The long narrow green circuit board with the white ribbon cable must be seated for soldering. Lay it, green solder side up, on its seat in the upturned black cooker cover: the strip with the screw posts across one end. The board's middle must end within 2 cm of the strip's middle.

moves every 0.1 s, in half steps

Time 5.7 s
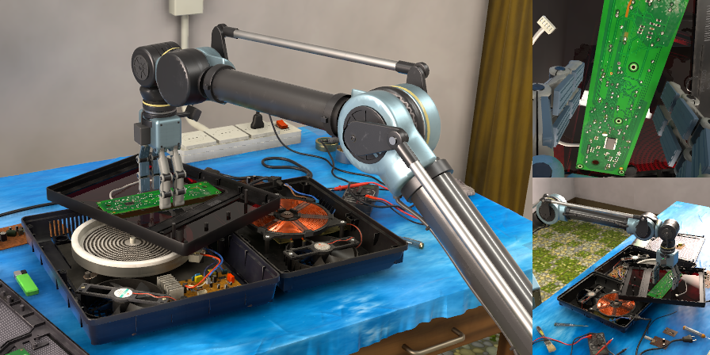C522 R459670647500600500552500415077

hold
hold
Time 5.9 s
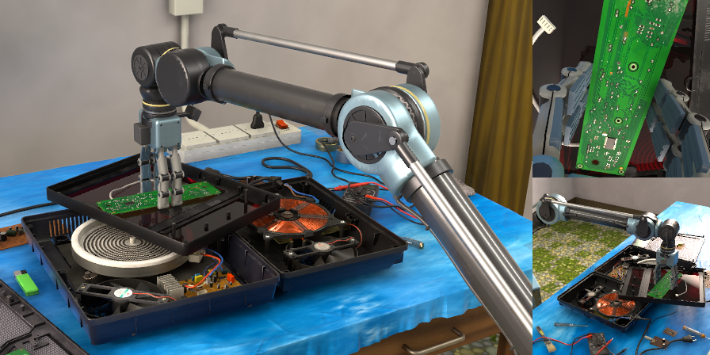C522 R459670647500600500552500415065

R499496498
R499488498
R501476497
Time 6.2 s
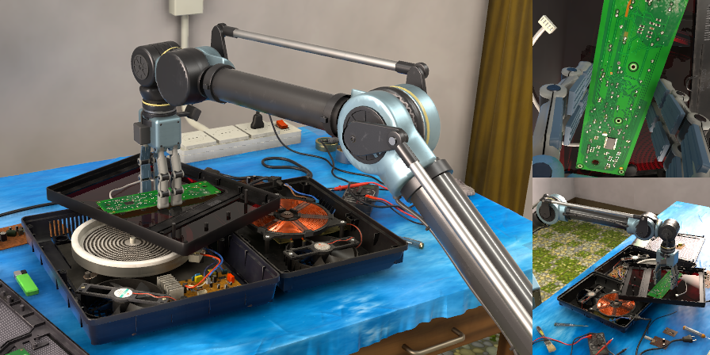C522 R459669647500600500552500415065

R508464493502500499490
R515458488502498499500
